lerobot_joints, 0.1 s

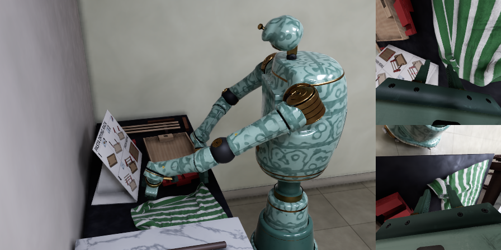R joints 46 36 -83 88 92 -56 35, 372 -95 46, -7 50 -87, -36 80 48, 40. L joints 61 5 -75 26 115 -57 12, 600 56 92, 18 -54 -82, 14 84 -52, 40. Torso joints 443. Base. Camera 401 1386 1002, 2 -91 -41, -100 -1 -3
{"right_j1.pos": 45.6, "right_j2.pos": 36.5, "right_j3.pos": -82.7, "right_j4.pos": 88.2, "right_j5.pos": 92.3, "right_j6.pos": -55.9, "right_j7.pos": 35.1, "right_grip.pos": 36, "left_j1.pos": 61.4, "left_j2.pos": 5.1, "left_j3.pos": -74.6, "left_j4.pos": 26.1, "left_j5.pos": 115.4, "left_j6.pos": -56.7, "left_j7.pos": 12.0, "left_grip.pos": 37, "t1.pos": 443.1, "forward.pos": 0.0, "left.pos": 0.0, "turn_left.pos": 0.0}

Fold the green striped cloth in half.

{"right_j1.pos": 47.1, "right_j2.pos": 39.0, "right_j3.pos": -82.5, "right_j4.pos": 91.8, "right_j5.pos": 93.4, "right_j6.pos": -57.5, "right_j7.pos": 37.0, "right_grip.pos": 36, "left_j1.pos": 62.9, "left_j2.pos": 11.5, "left_j3.pos": -79.7, "left_j4.pos": 37.8, "left_j5.pos": 115.7, "left_j6.pos": -55.3, "left_j7.pos": 19.1, "left_grip.pos": 37, "t1.pos": 443.4, "forward.pos": 0.0, "left.pos": 0.1, "turn_left.pos": 0.0}
